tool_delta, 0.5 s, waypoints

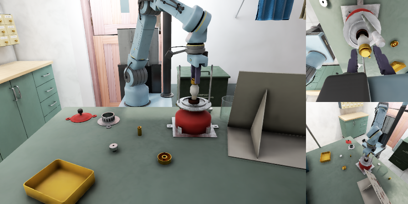R 147 203 715, 1 100 -1, 11 -1 -99, 36. Base. Camera 405, -1 39 92, 100 3 0

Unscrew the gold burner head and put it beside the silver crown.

R515509499500500621500 B500500500
